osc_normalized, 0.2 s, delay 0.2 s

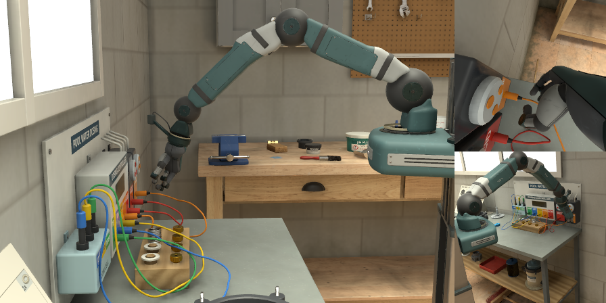R 730 87 108, 33 61 -72, 4 -77 -64, 13, tips 15 27 107, 17 66 107, 6 44 67. Base. Camera 167 1483 463, 24 -96 -17, -97 -24 0

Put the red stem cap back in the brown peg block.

[-0.120, 0.064, 0.013, -0.063, -0.268, 0.175, 0.72, 0.000, 0.000, 0.000, 0.000, 0.000, 0.000, 0.000, -0.005, 0.008, 0.000, 0.000, 0.000]
